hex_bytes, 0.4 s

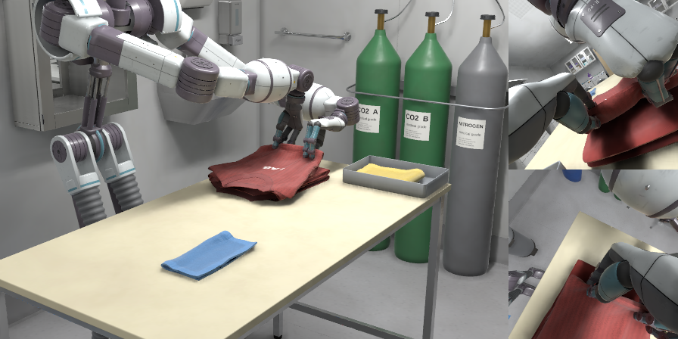R 85 669 2479, -48 80 -36, 48 58 66, 0, tips 21 44 154, 28 64 155, 6 65 155. L 191 673 2385, -34 81 -47, 48 58 66, 3, tips 21 -42 155, 32 -65 155, 5 -66 156. Base. Camera 764, 0 29 96, 100 0 0

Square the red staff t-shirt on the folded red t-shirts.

7FC87D81D8217A980DFFF8008008008008008008008008007FE86C81982F80F813FFF800800800800800800800800800800800800
